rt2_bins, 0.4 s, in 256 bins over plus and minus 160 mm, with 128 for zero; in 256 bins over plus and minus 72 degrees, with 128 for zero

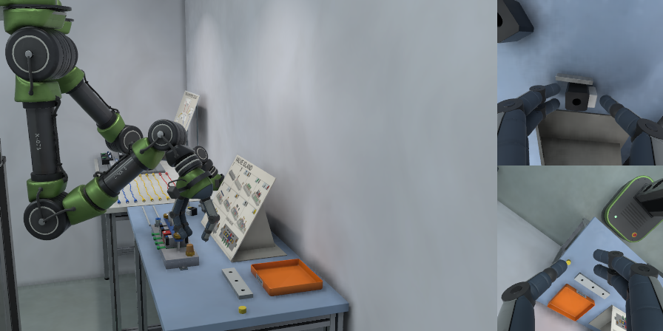R 398 -358 1041, 0 0 -100, -70 71 0, 35, tips 0 -26 146, 12 26 146, -12 26 147. L 649 477 828, 1 -14 -99, 100 6 1, 54, tips 0 36 145, 12 -35 147, -12 -35 146. Base. Camera 168 -1532 1453, 29 94 -21, 96 -29 0

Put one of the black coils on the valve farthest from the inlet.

0 128 128 128 128 128 128 184 128 128 128 128 128 128 128 128 128 128 128 128 128 128 128 147 128 128 128 128 128 128 128 128 128 128 128 128
